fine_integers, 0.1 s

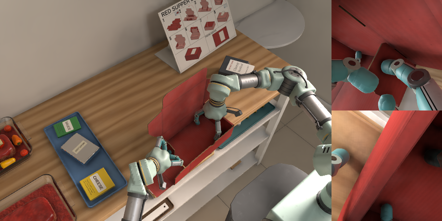R 510 -92 17, 0 2 -100, -7 100 2, 100, tips 0 -58 147, 50 29 147, -51 29 147. L 512 133 36, 32 -72 -62, 20 69 -70, 10, tips 0 1 147, 17 -9 108, -17 -9 109. Base. Camera 29 513 1058, 50 -38 -78, -62 -79 -1
51048,-9173,1667,1044,-31391,-382,10008,0,-5815,14654,4991,2898,14658,-5057,2893,14662,51178,13258,3619,819,25274,-11093,1008,0,78,14664,1666,-941,10815,-1672,-945,10872,0,0,0

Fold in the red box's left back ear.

51065,-9163,399,1020,-31362,-10,10275,0,-5801,14657,4789,3221,14734,-5269,3163,14777,51943,9717,3590,1587,25894,-8772,967,0,-55,14662,1601,-943,10873,-1686,-948,10877,-2,-2,2
